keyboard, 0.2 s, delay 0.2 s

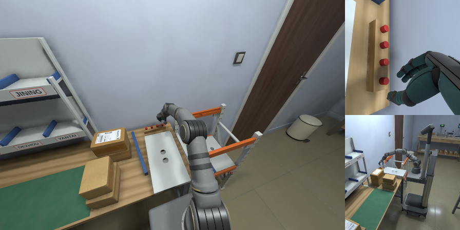R -74 604 672, 23 94 26, -87 8 49, 30, tips 13 18 105, 18 61 105, 3 61 105. Base. Camera 711, 0 63 78, 100 0 0

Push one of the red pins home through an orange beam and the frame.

> a1 f1 w1 x1
